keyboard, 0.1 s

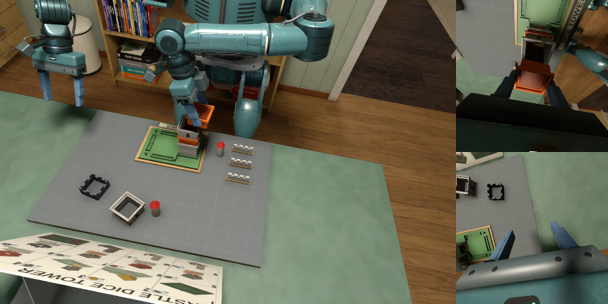R -371 551 593, -5 93 -38, -99 1 16, 74. L -15 537 563, 33 94 -9, 24 1 97, 59. Base. Camera 1520, 8 77 63, 99 -10 0

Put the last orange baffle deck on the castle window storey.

L> a2 f2 w4 q1 x6
